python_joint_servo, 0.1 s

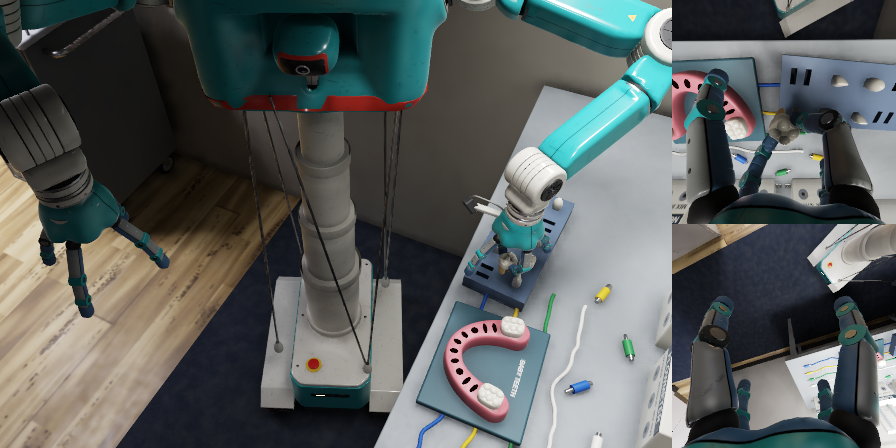R joints 101 48 -88 69 -70 89 131, 555 -218 405, 0 0 -100, 0 100 0, 126, tips 0 -73 123, 72 0 123, 0 72 123, -72 0 123. L joints 39 77 -66 121 -112 70 -104, 329 361 125, -1 0 -100, -94 -35 1, 22, tips 0 18 122, 77 0 121, 0 -17 121, -77 0 121. Torso joints 637. Base. Camera 982 115 988, -64 -6 -76, -5 100 -3
right.servo_j([1.768, 0.831, -1.542, 1.210, -1.226, 1.555, 2.282])
right.gripper.move(0.126)
right.move_thumb(0.000, -0.073, 0.123)
right.move_index(0.072, 0.000, 0.123)
right.move_middle(0.000, 0.072, 0.123)
right.move_ring(-0.072, 0.000, 0.123)
left.servo_j([0.684, 1.337, -1.158, 2.108, -1.950, 1.218, -1.819])
left.gripper.move(0.022)
left.move_thumb(0.000, 0.018, 0.122)
left.move_index(0.077, 0.000, 0.121)
left.move_middle(0.000, -0.017, 0.121)
left.move_ring(-0.077, 0.000, 0.121)
torso.move(0.637)
base.move(0.000, 0.000, 0.000)

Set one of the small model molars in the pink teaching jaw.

right.servo_j([1.767, 0.830, -1.542, 1.209, -1.226, 1.556, 2.281])
left.servo_j([0.781, 1.211, -1.168, 1.939, -1.905, 1.262, -2.038])
left.gripper.move(0.007)
left.move_thumb(0.000, 0.009, 0.117)
left.move_index(0.075, 0.000, 0.122)
left.move_middle(0.000, -0.004, 0.115)
left.move_ring(-0.076, 0.000, 0.121)
